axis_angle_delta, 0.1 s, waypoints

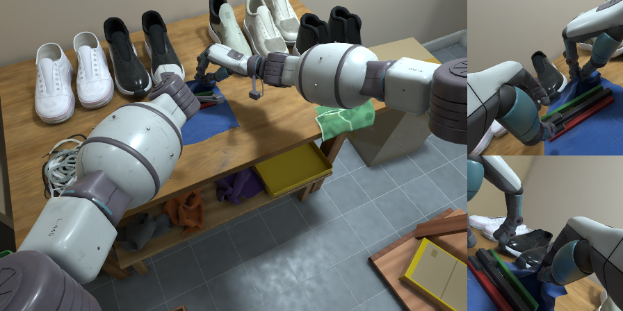R 1013 -20 831, 45 46 -76, 67 39 64, 0, tips 21 47 155, 30 62 155, 6 60 155. L 949 90 842, 32 0 -95, -94 12 -32, 36, tips 21 -30 153, 30 -86 154, 5 -86 154. Base. Camera 310 221 1495, 50 -25 -83, -43 -90 1

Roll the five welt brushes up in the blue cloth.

right position: -1.1 0.2 1.2; rotation: 0.19 -0.20 -0.96 1.4; thumb: 0.2 2.1 -0.7; index: -0.1 -0.9 -0.4; middle: 0.0 -0.4 -0.2
left position: -0.4 0.4 0.3; rotation: -0.46 -0.83 -0.31 5.7; gripper: 3.7; thumb: 0.0 0.1 0.0; index: 0.0 0.0 0.0; middle: 0.0 0.0 0.0
base: 0.0 0.0 0.0
